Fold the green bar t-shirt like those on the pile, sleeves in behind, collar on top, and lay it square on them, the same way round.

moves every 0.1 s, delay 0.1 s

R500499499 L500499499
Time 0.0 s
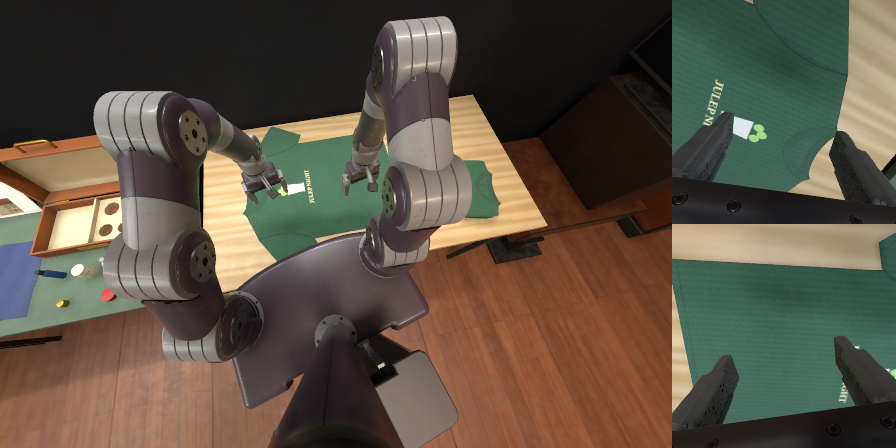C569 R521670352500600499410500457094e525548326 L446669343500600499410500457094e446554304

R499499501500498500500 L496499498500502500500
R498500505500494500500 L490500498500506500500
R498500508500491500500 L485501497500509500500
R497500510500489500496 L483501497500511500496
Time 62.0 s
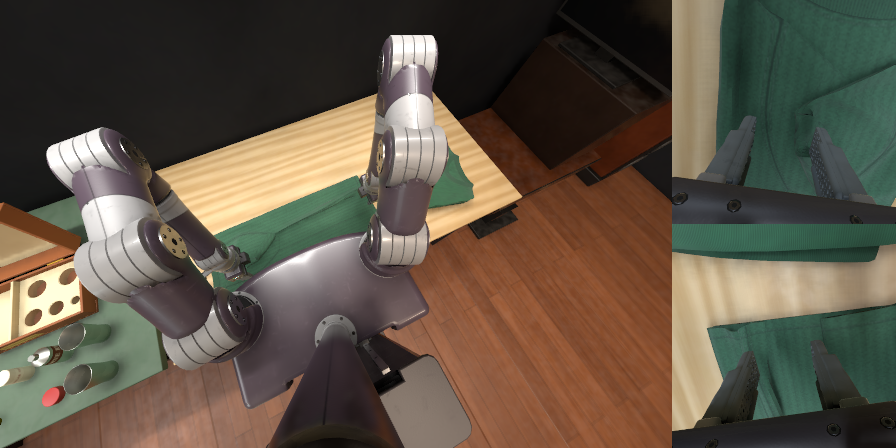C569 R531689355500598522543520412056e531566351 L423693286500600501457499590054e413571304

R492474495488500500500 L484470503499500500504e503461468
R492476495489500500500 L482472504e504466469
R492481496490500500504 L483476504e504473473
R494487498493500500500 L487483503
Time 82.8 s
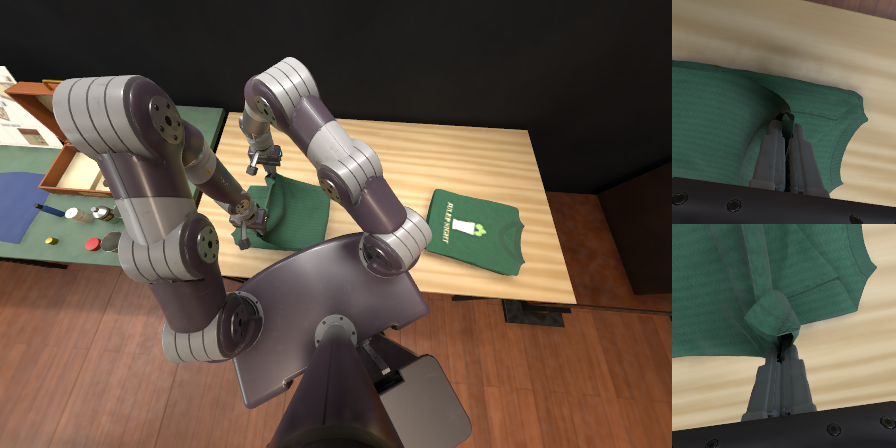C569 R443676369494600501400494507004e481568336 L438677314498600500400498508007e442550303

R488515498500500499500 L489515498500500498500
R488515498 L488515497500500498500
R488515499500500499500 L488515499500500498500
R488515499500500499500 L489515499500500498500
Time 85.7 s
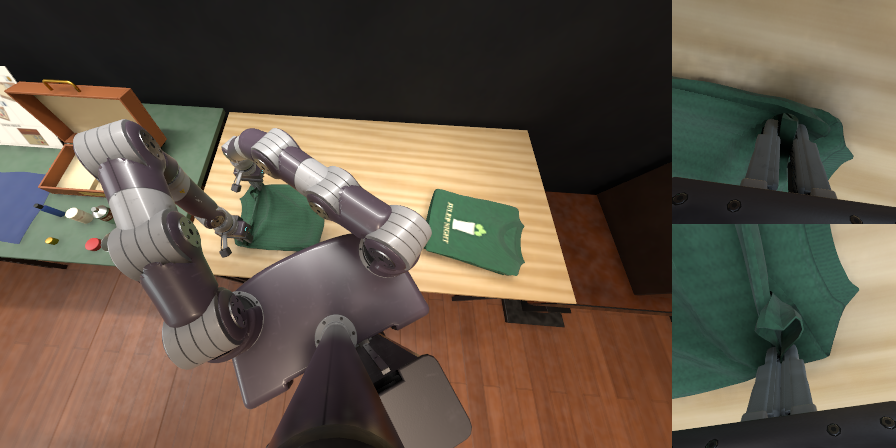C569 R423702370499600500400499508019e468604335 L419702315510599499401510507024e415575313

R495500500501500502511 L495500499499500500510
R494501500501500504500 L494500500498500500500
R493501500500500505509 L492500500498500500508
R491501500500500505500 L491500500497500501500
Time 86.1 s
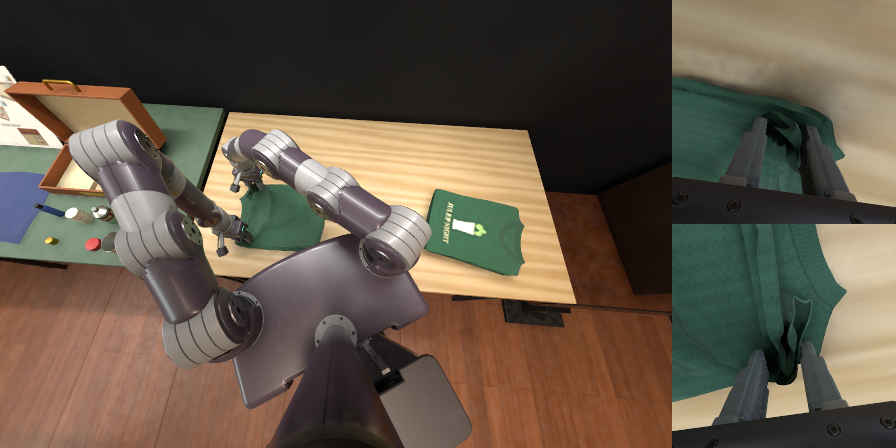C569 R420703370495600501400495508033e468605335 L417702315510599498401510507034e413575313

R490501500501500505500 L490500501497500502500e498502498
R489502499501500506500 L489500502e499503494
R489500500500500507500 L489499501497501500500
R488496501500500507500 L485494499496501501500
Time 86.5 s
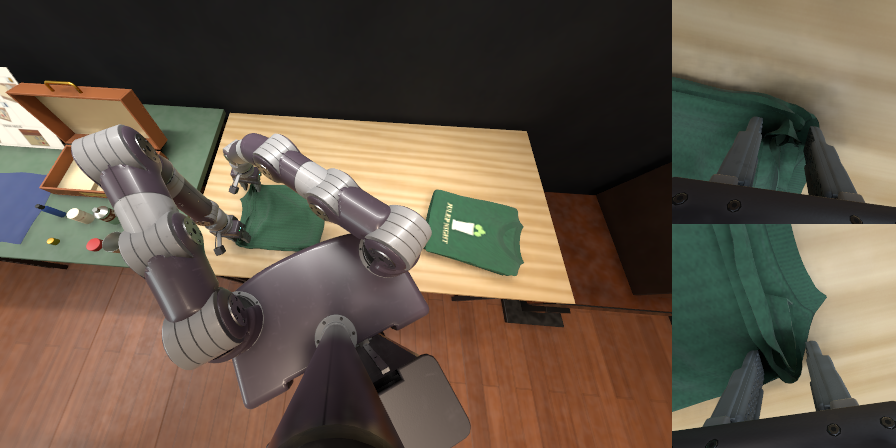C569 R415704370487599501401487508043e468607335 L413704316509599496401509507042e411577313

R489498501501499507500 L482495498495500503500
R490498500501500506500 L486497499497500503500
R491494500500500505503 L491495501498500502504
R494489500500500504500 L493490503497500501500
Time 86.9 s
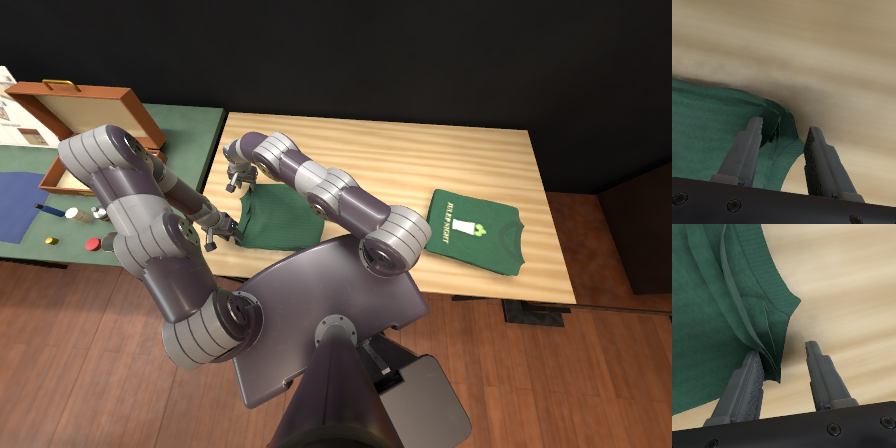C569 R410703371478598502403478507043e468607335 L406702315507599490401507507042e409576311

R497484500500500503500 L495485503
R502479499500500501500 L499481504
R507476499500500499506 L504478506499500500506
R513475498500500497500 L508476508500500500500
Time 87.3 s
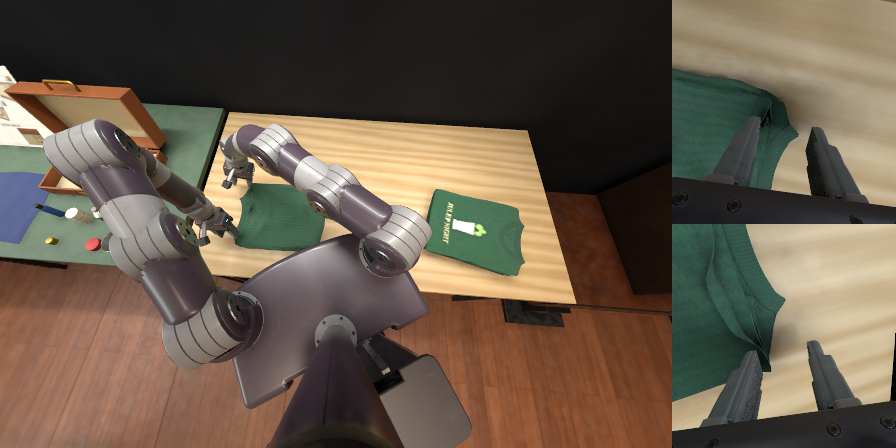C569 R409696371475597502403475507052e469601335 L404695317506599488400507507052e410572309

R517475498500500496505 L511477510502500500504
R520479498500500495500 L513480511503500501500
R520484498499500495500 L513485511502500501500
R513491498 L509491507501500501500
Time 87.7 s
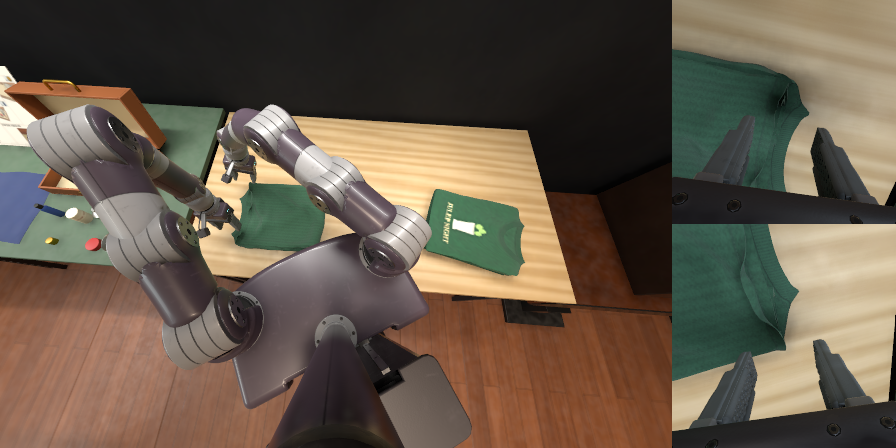C569 R415686370481598502402481507057e470589335 L408686322505599490400506507056e415564307

R506496499
hold
hold
hold
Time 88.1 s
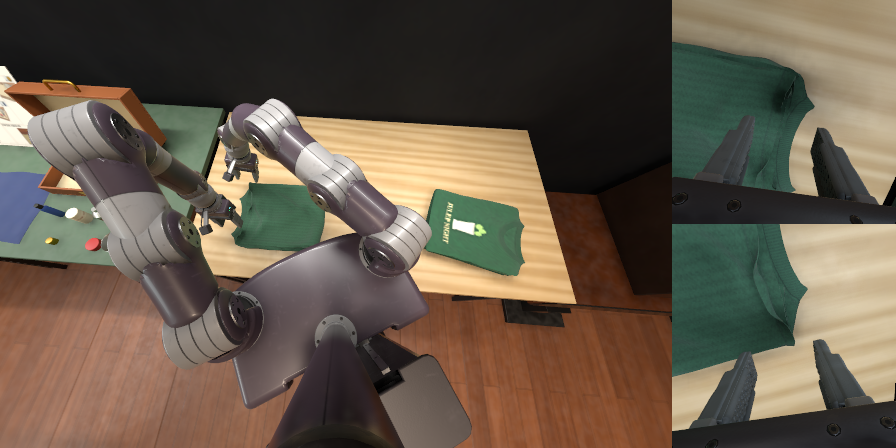C569 R418685370482598501402482507057e471586335 L410685323504599491400505507056e418562307

B500501495
B500504487
B499507477
B499510468
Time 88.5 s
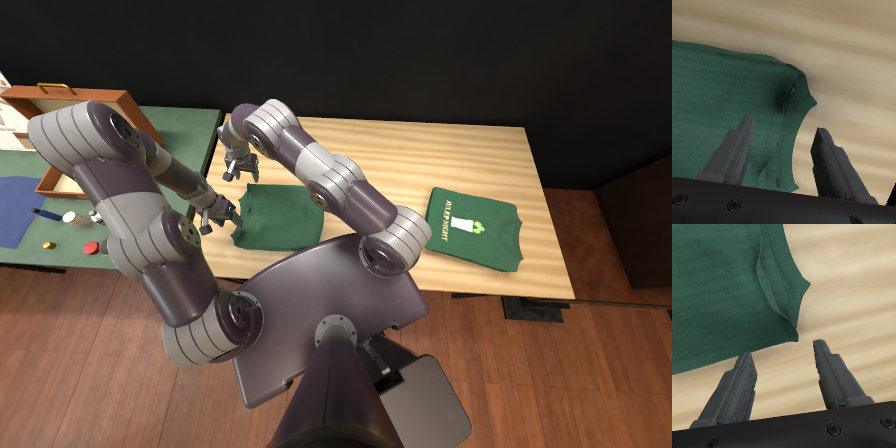C569 R417685370482598501402482507057e470586335 L410685323504599491400505507056e417562307

B499512459
B499515450
B498517443
B498518436
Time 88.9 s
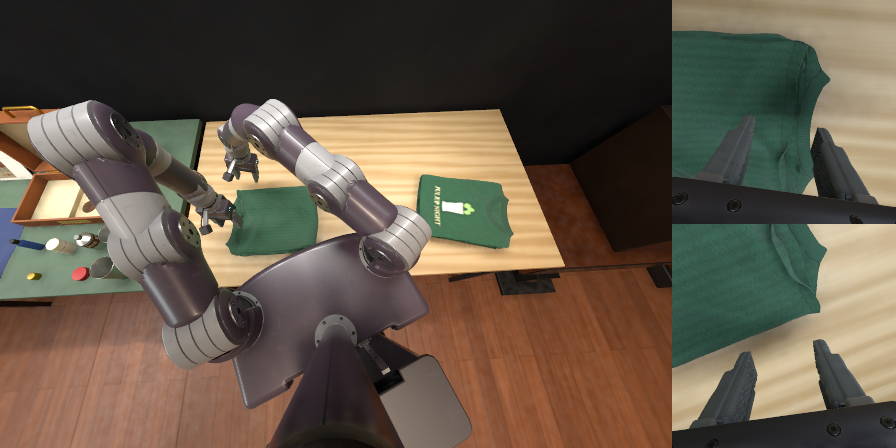C569 R418685370482598501402482507057e470586335 L410685323504599491400505507056e417562306

B499520431
B499522426
B499523422
B499523420
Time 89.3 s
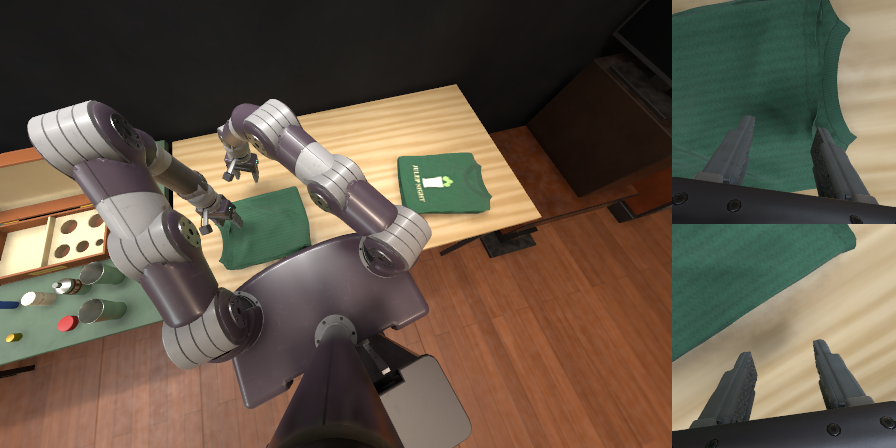C569 R418685370482598501402482507057e470586335 L410685323504599491400505507056e417562306

B499524419
B499524419
B499524420
B498523421
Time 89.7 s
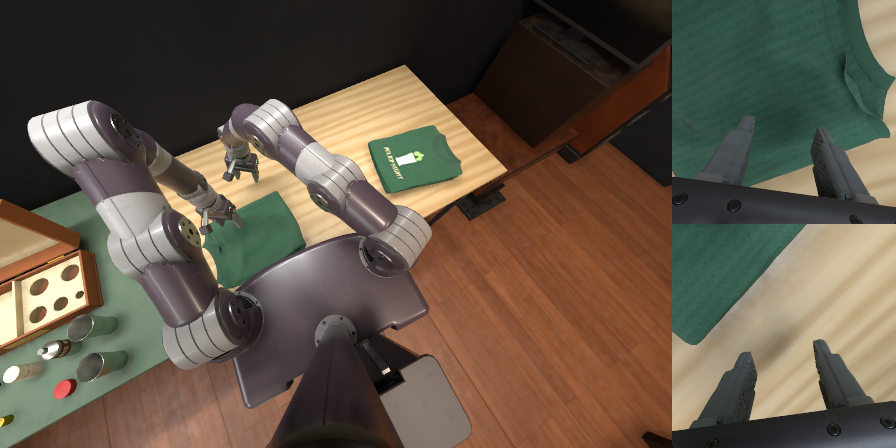C569 R418685370482598501402482507057e470586335 L410685323504599491400505507056e417562306

B498522425
B499520429
B499519435
B499517442
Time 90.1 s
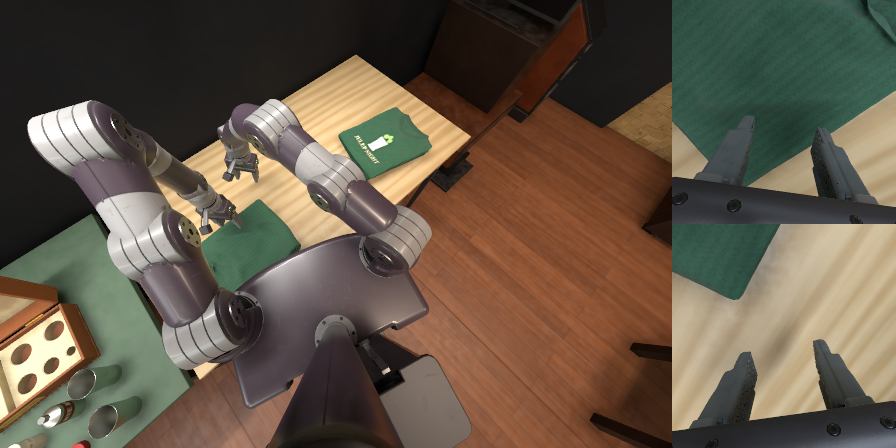C569 R418685370482598501402482507057e470586335 L410685323504599491400505507056e417562306

B499515449
R501499499 B499513457
B499510465
B499507474
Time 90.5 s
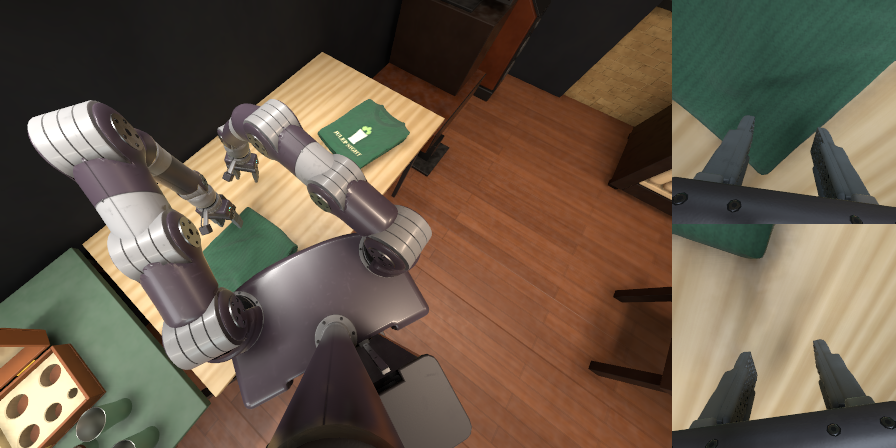C569 R418685370482598501402482507057e471586335 L410685323504599491400505507056e418562307

B499504484
hold
hold
hold
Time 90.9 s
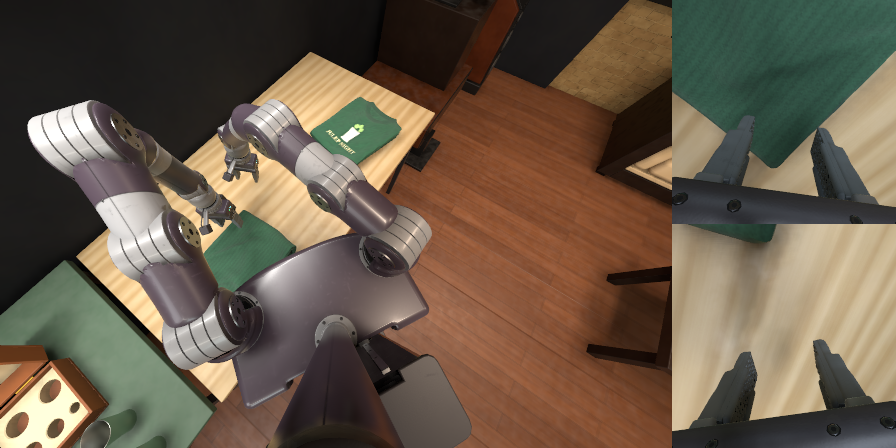C569 R418685370482598501402482507057e471586335 L410685323504599491400505507056e418562307

hold
R507500498500498500500 L501500501500498500500
R513501496500495500500 L502501502500495501500
R517501494501493499500 L502501503500493501500
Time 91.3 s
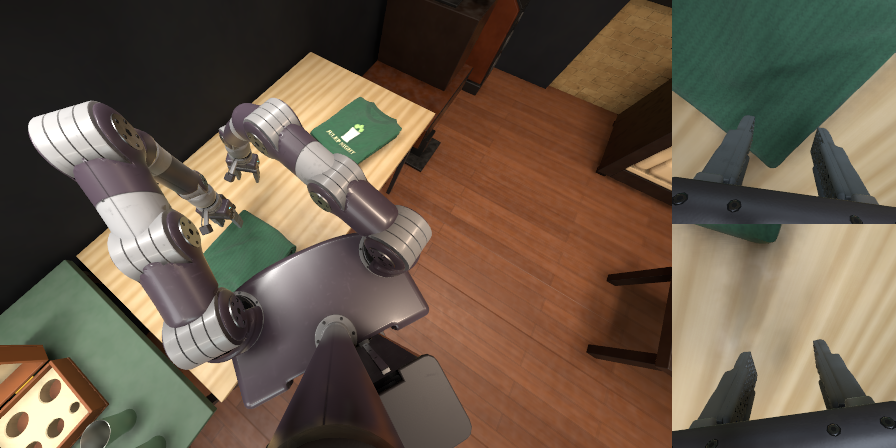C569 R419685370482598501402482505057e472585335 L410685323505599491400505505056e418562307

R518502493501493499500 L502502503501493501500
R518502491500492499500 L502502503501492502500
R519502488500491499500 L503502504500491502500
R519503486500490499500 L503502505500490501500
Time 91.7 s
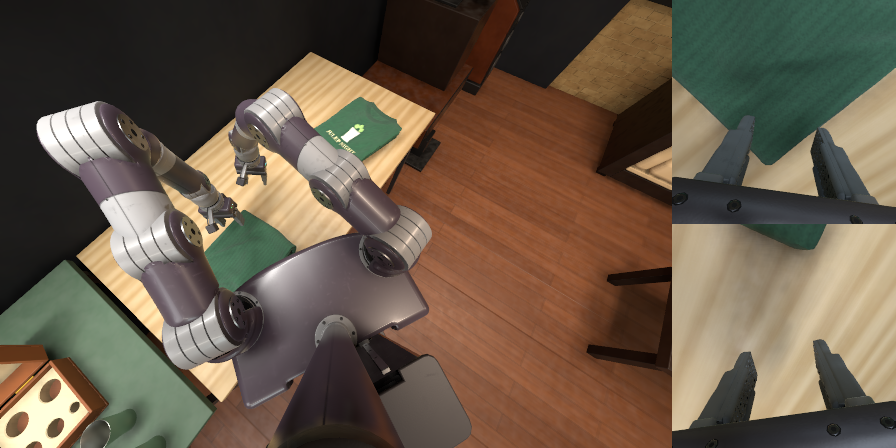C569 R427687366484599499402484494057e474580335 L410687325503600492400503493056e418563308

R519503484500490499497 L502503505501490501500
R519503482501490499500 L502503505501490502500
R519503481501489499497 L503503505501489502500
R519504479500488498500 L503503505501489502500
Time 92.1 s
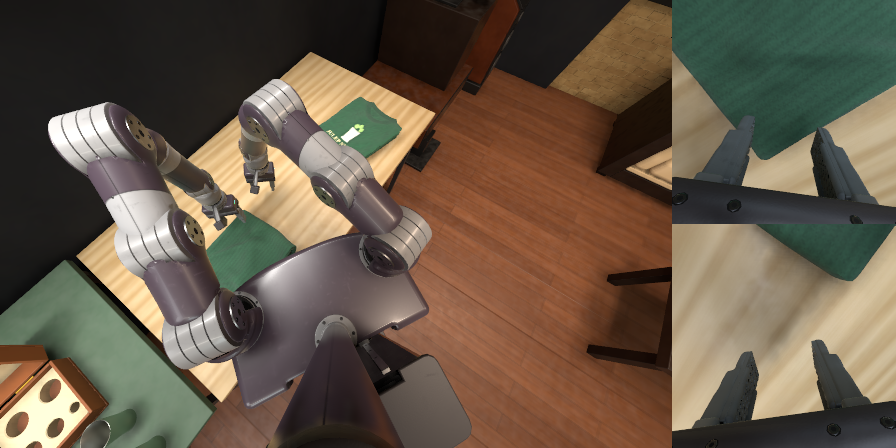C569 R433688360485599498403484480054e475575334 L411688327503600493402501480056e419565310

R519504477500488498500 L502504505500488502497
R518504476501488499500 L502504505500488502500
R518504475501488499500 L503503505501488501500
R517504474500488498500 L503503505501488501500
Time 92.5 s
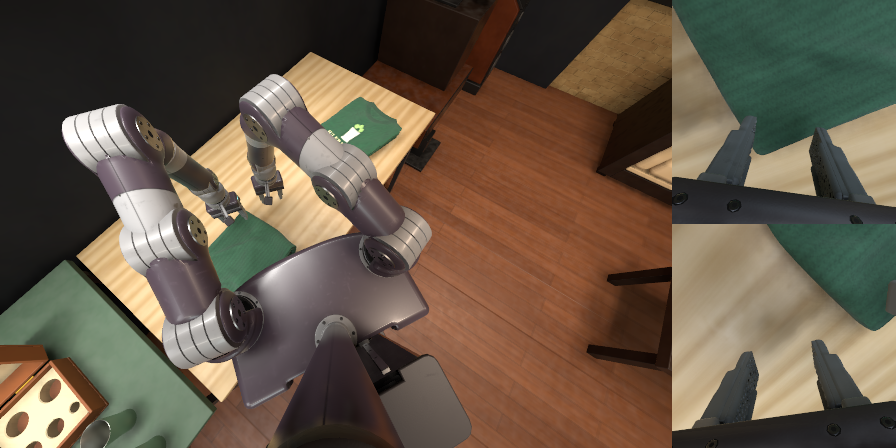C569 R442690350487599497409487461054e475572332 L412690330501600493408498461053e420567312

R516504473500488498500 L502503505501488502500
R515504472500489499500 L502504506501489502500
R515504471500489499500 L503504506500489502500
R513504471500488499500 L503503505500489502500
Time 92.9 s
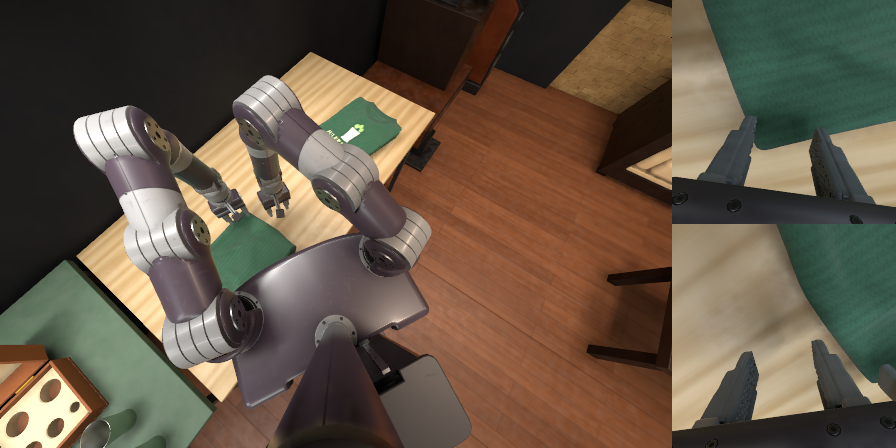C569 R448692340490599495416489447054e474569328 L412692332500600494415497447053e421569313

R512503470500488499500 L502503505501489502500
R511503470501489499500 L502503504501489501500
R510503470501490499500 L502503504501490501500
R509503470500490499500 L502503504500490502500
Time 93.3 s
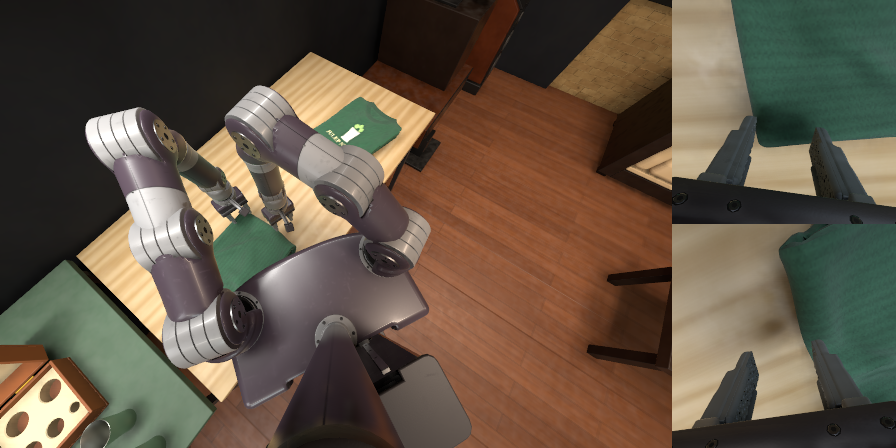C569 R454694326492600495427491432054e473569321 L413694335498600494427495432053e422571315

R508503472500491499500 L502503504500491502500
R507503473500492499500 L503502504501492501500
R505503474500492499500 L502501504501492501500
R503502475500493499500 L502501503500493501500
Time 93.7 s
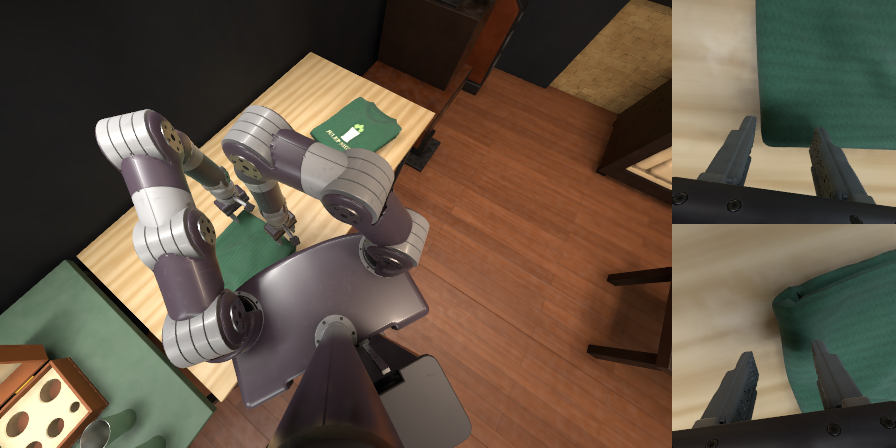C569 R456695316494600495435493424054e473569313 L413695337497600494435493424053e424573316

R502501478499494499500 L501501502500495501500
R502500487 L501501501501497501500
R501500495500499500500
L501499499500500500500
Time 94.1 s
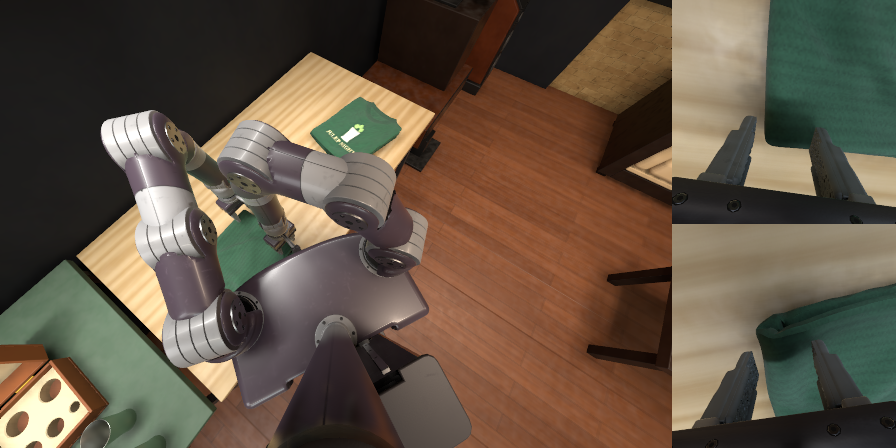C569 R457696307496600494442493419054e472570307 L414696338496600494442493419053e424574317

L501499499
hold
hold
R501502500 L501501499
R501505500499500501500 L500504499
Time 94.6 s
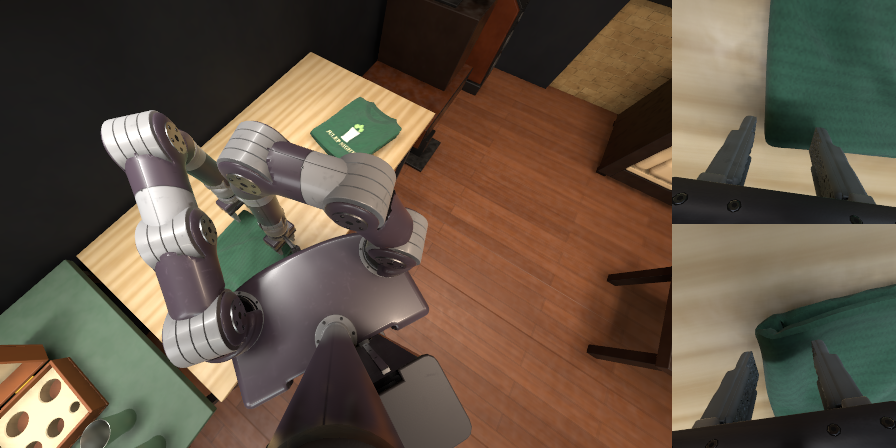C569 R457696307496600495442493419054e472570306 L414696338496600494442493419053e424574317

R501507500 L500507499499500501500
R501508501 L500508499
R502509501 L501509499
R501510501499500501500 L500509499
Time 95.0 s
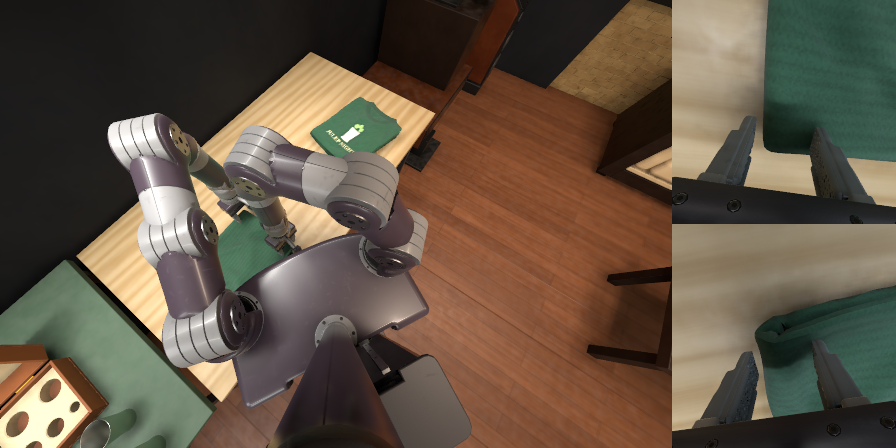C569 R457699308496600494442492419054e473573307 L413699338495600493442492419053e424577318

R501510500 L500509499499500501500
R502510501 L500509499
R501509501500500501500 L500509499
R501509501499500501500 L500508499
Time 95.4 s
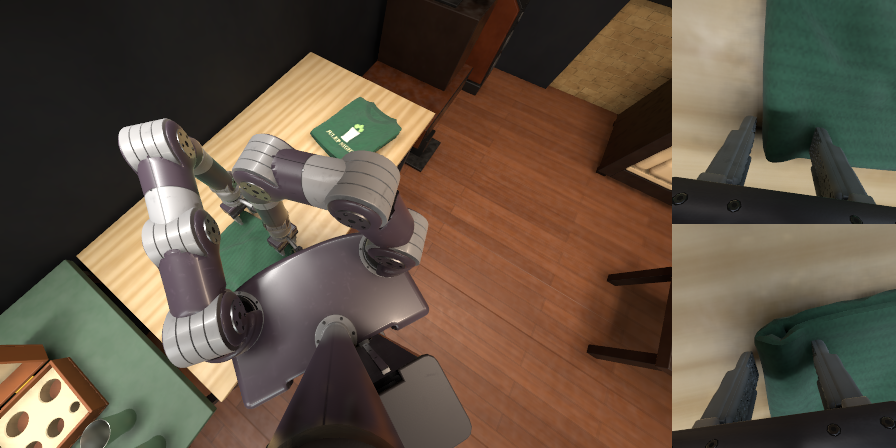C569 R457704308495600492442491419054e474578308 L413704338494600492442490419053e424581320

R501507500 L501507498
R501506500 L501506499499500501500
hold
R501502500
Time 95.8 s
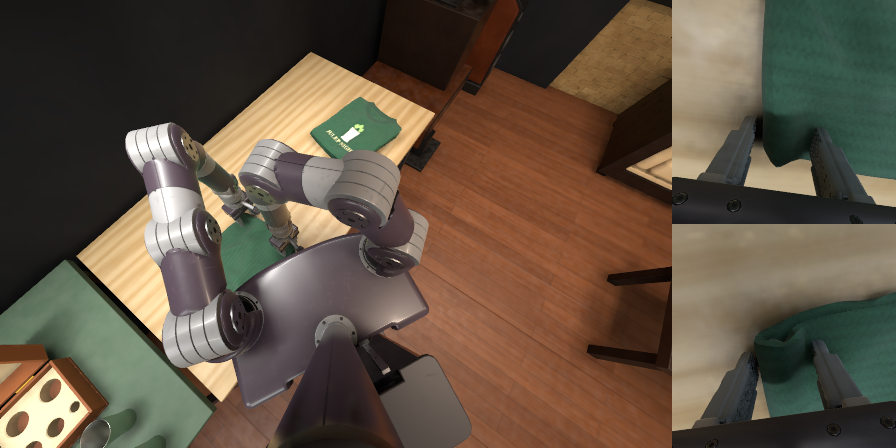C569 R457707308494599491442489419054e475582308 L413707338494599491442489419053e424584321

L500502499
hold
hold
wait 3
R500502499501500500493 L500501498501500499493
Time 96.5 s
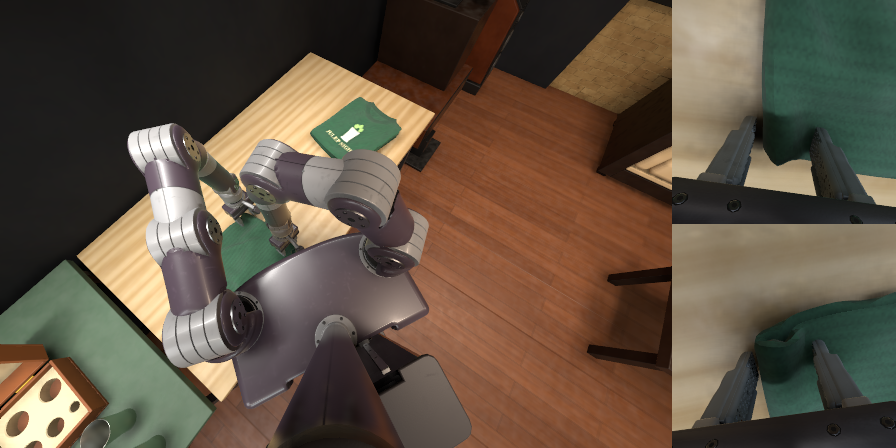C569 R457707309494599491443489419054e474582309 L412707338493599491442488419053e424584321

R499502498501500500487 L500501497501500499487
R500502498 L499502497
R500503498501500499490 L499502498500500500492
R499503497 L499502497
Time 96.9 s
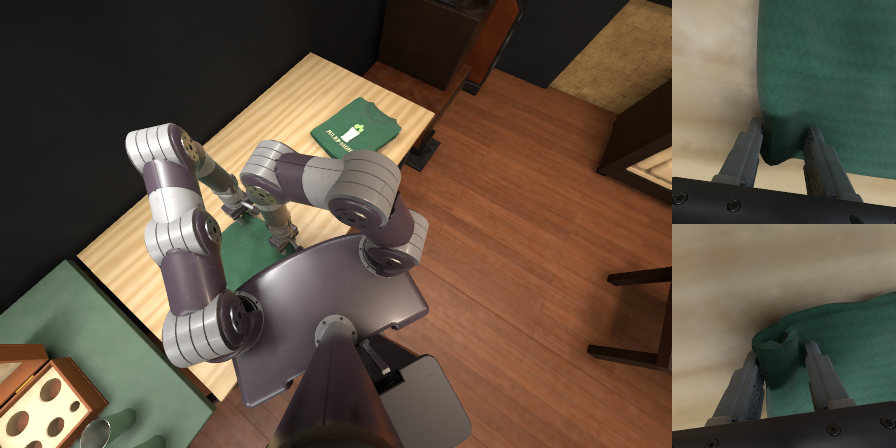C569 R457707308493599491443489419041e475582309 L412707337494599491442489419040e423584321

R500503497501500500496 L499503497501500500494
R499503497 L499502497
R500503497501500499492 L499503497501500500493
R500503497 L499503496
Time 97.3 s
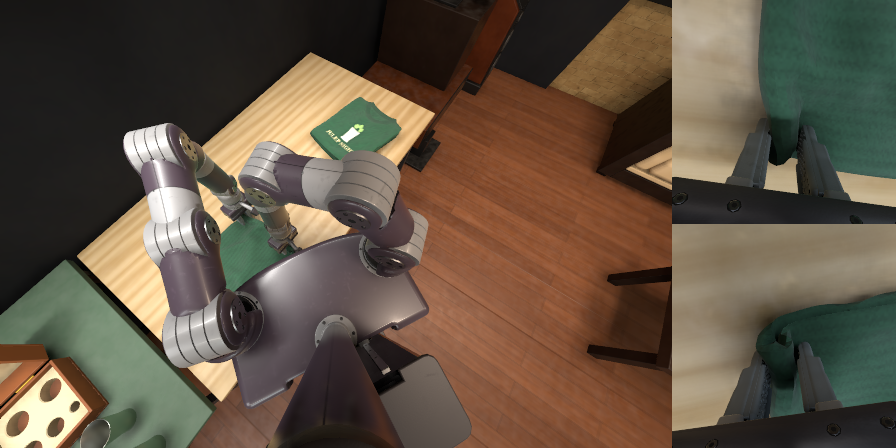C569 R456707307493599491443489419028e474582308 L411706336493599491442489419028e422584320

R500504497500500500493 L499503497500500499493
R499504496500500500500 L499503496
R500504496500500499491 L499503497500500500493
R500504496 L498504496
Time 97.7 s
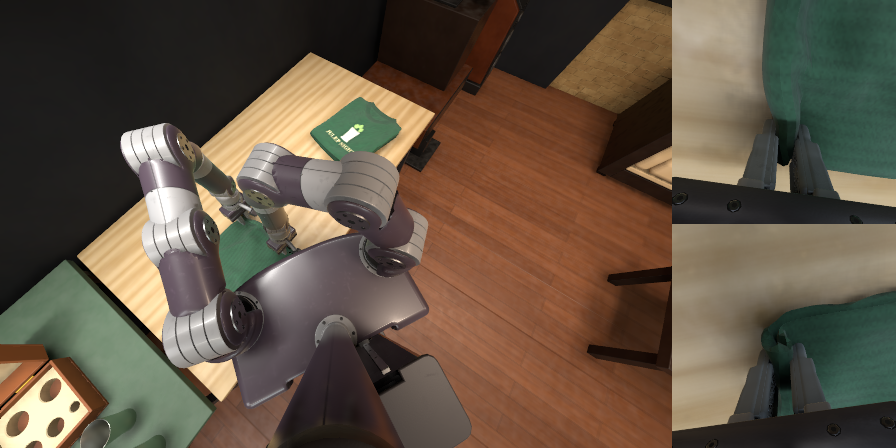C569 R455707306493599491443489419017e473582307 L411706335494599491442489419017e421583320

R500505496 L498504496500500500493
R500505496500500500495 L498504496500500500493
R499505495500500500494 L498504495500500500495
R499505495500500499495 L498504495500500500495
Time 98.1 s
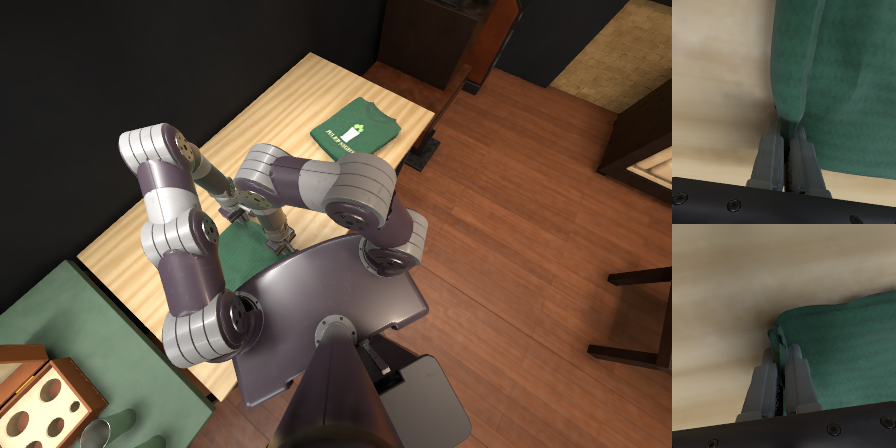C569 R454707306493599491442489419010e472582306 L410706335494599491442489419009e421583320

R500505496501500499495 L498504495
R500505496
R500505497500500500500
L499504497
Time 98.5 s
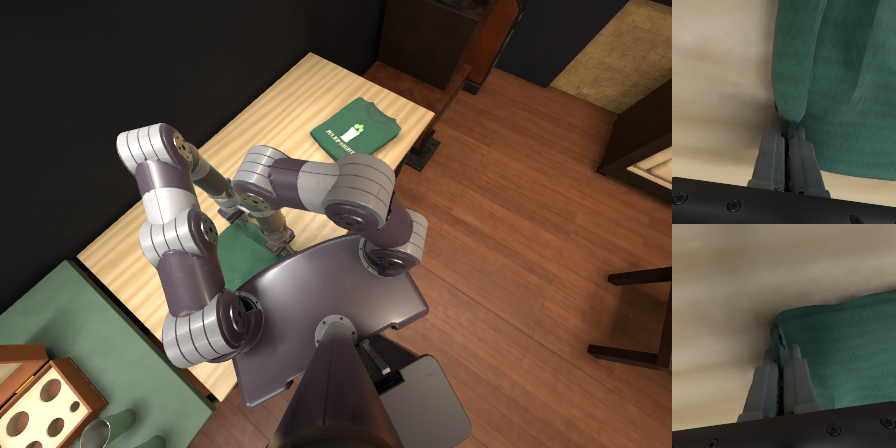C569 R454707305494599492442490419009e472581305 L410706334494599491442489419008e420583319

R501505498
hold
hold
Re495504500 Le499504501
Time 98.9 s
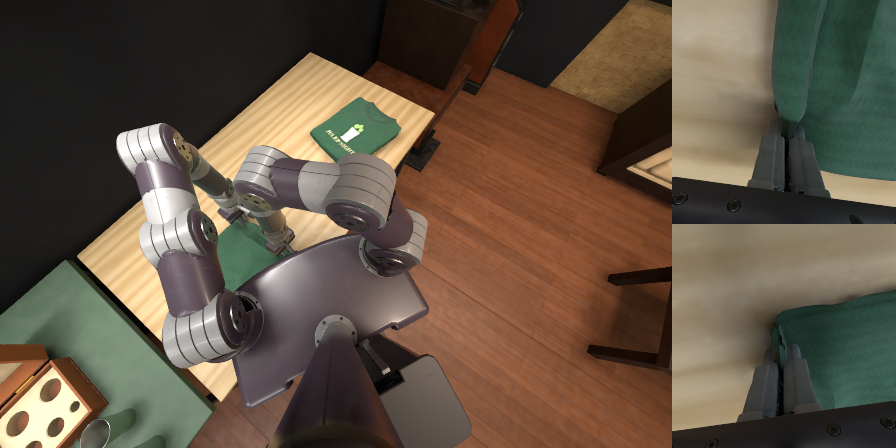C569 R454707305493599492443489419009e472582305 L410706334494599491442489419008e420583319

hold
Re491503501 Le499505501
hold
Re490503502 Le499505501
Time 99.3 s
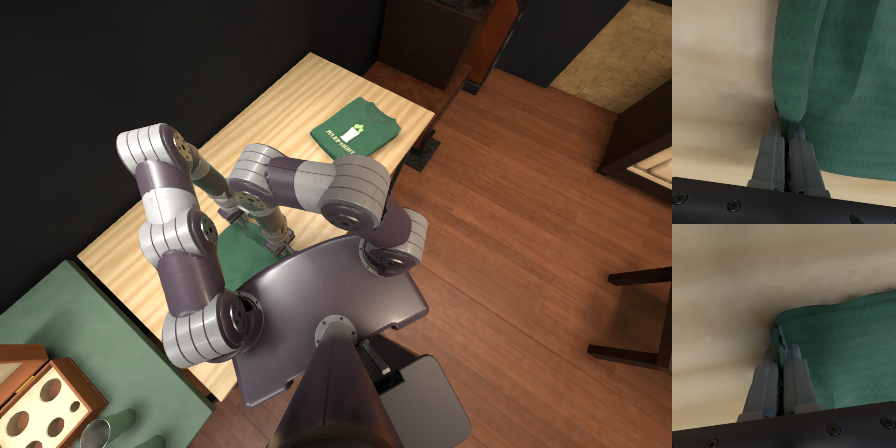C569 R454707305493599492442489419009e470581306 L410706334494599491442489419008e420583319

hold
R500505498e491504502 Le499504501
Re490504502 Le499504501
Re490504502 Le499504501
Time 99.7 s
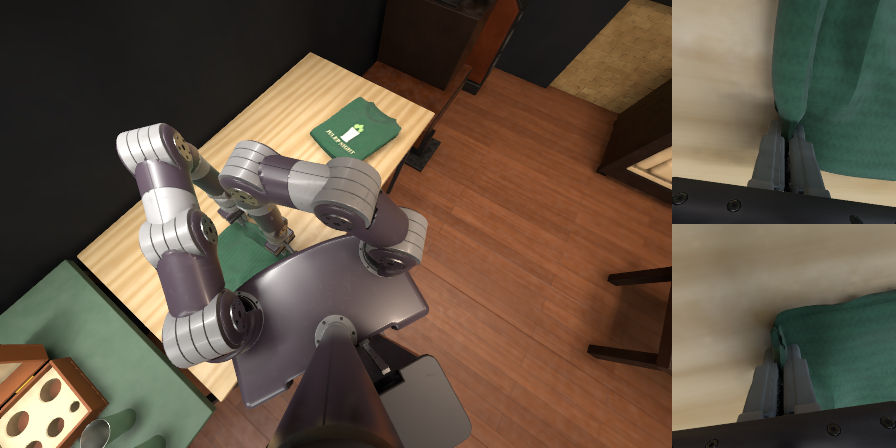C569 R454707305494599491442489419009e467581307 L410706334494599491442489419008e420583319

Re490504502 Le499505501
R501503499 L500501498501500500500
R502499500501500499500 L500498500502500499500
R503493502502500498500 L501492502502500498500
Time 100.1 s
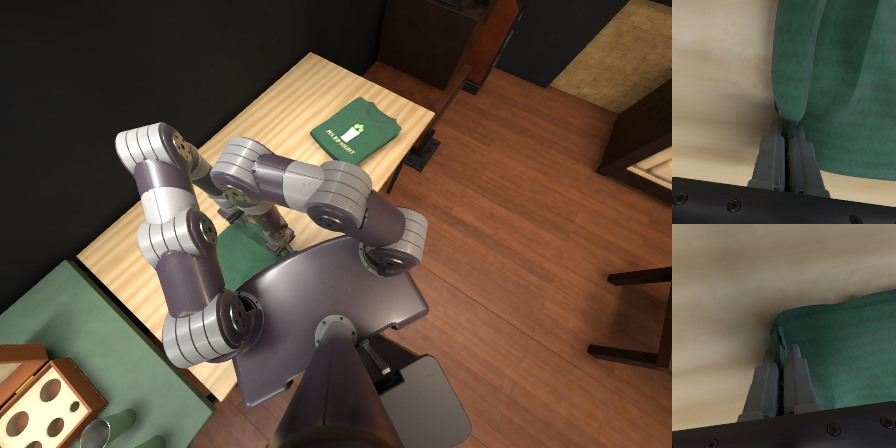C569 R454706305494599491442489419008e464580308 L410706334494599492442490419008e421583319

R505487503504500497500 L503485505503500498500
R507481506505500497500 L505480508505500497500
R509476508505500496500 L507476510506500496500
R510474511506500495500 L509474512506500495500
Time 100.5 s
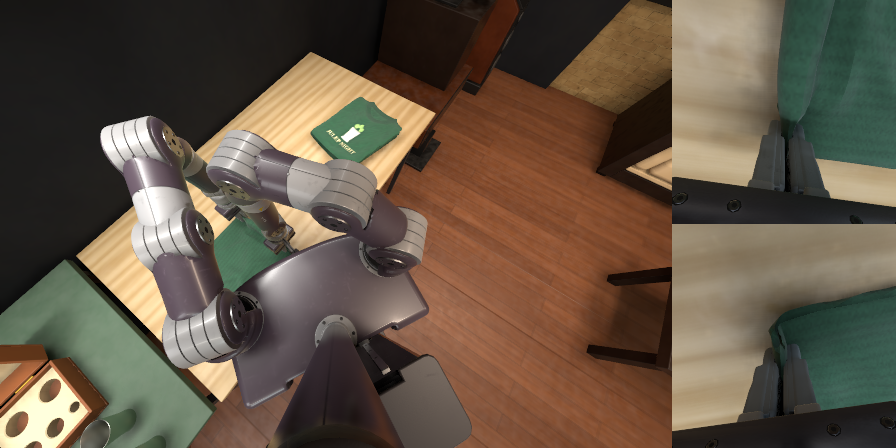C569 R456700307497600497442496418008e466574306 L412699336498600498442497419007e421577317

R511475512507500495500 L509474513507500495500
R511475513508500494500 L509475514508500495500
R511476514508500494500 L510475514508499494500
R512477514508500494500 L511475515507499494500
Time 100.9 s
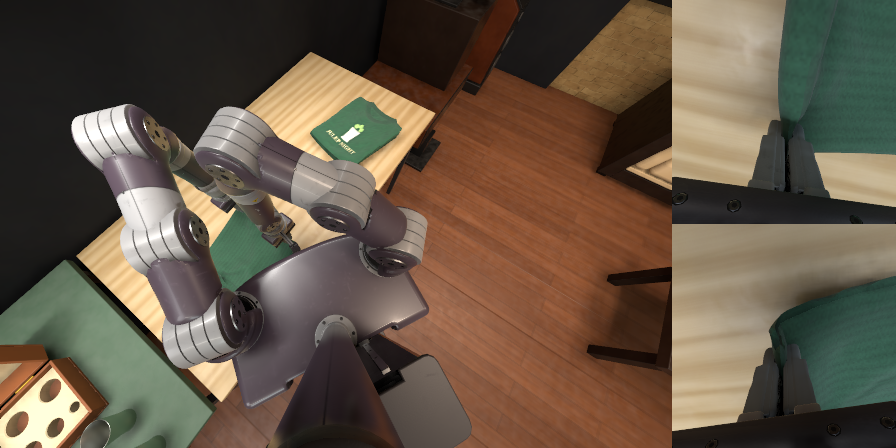C569 R460689313505600507443509419008e468564305 L415689342505600508442509419007e422568313

R512477515508500494500 L511475515507500494500
R511476515508500494500 L511475515508500495500
R511476515508500494500 L510476515508500495500
R511476515508500494500 L510476515507500495500
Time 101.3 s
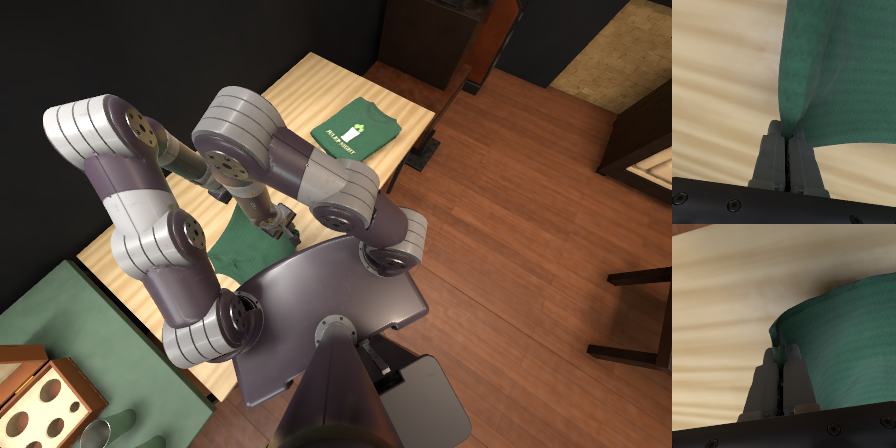C569 R464680318512598517444520420008e472555304 L419680348512598517444521420007e423561309

R511476515508500495500 L510475515507500494500
R511477515508500495500 L511476515507500495500
R511477515507500495500 L511476516507500495500
R511476515507500495500 L511476516507500495500
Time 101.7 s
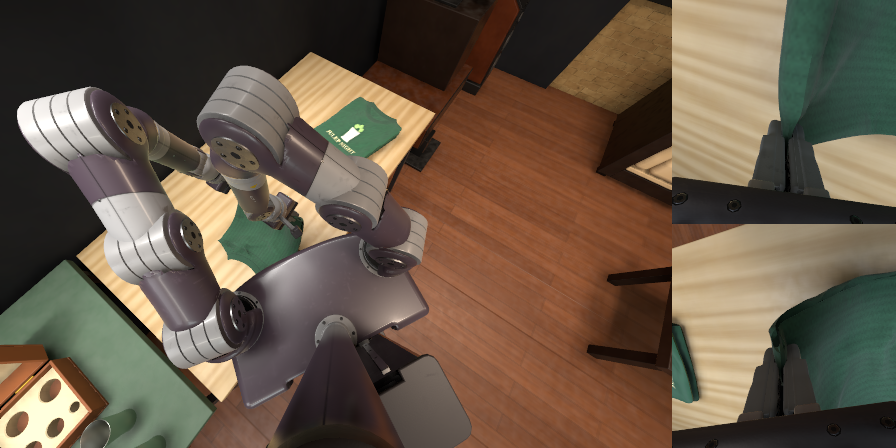C569 R469668326519594529446534423008e478549303 L424668355519594528446534423007e425555305

R511476515508500494500 L511476515507499495500
R511477515508500494500 L511476515507499495500
R512477516507500495500 L511477516508500495500
R512477516507500495500 L511477516508500495500
